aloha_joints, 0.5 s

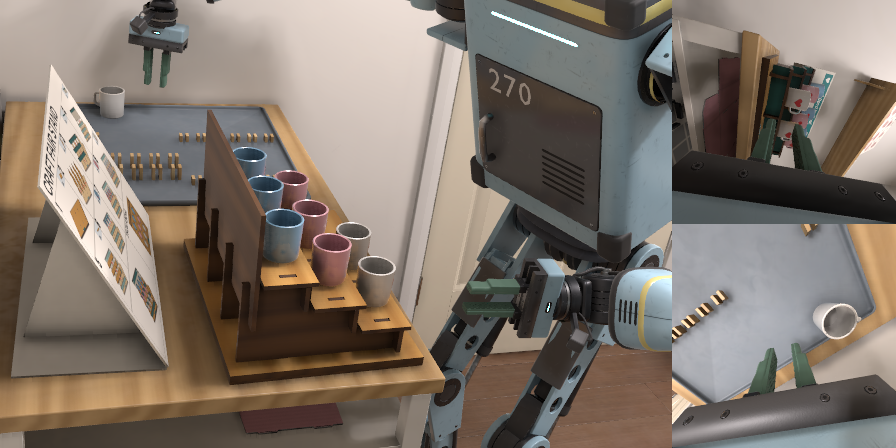R joints 97 80 -96 51 99 -72 -78, 376 -757 93, 3 -3 -100, 74 -67 4, 22. L joints 60 50 -122 125 -80 -80 24, 309 138 59, 90 -43 1, -1 0 100, 24. Torso joints 461. Base. Camera 1183 856 724, -57 -68 -46, -80 59 12
[1.041, 0.867, -2.136, 2.175, -1.402, -1.403, 0.424, 0.22, 1.698, 1.402, -1.674, 0.895, 1.736, -1.258, -1.360, 0.20, 0.461, 0.000, 0.000, 0.000]

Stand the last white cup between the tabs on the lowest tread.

[1.041, 0.867, -2.137, 2.175, -1.403, -1.403, 0.424, 0.22, 1.698, 1.405, -1.675, 0.903, 1.734, -1.256, -1.354, 0.20, 0.461, -0.002, -0.032, 0.038]
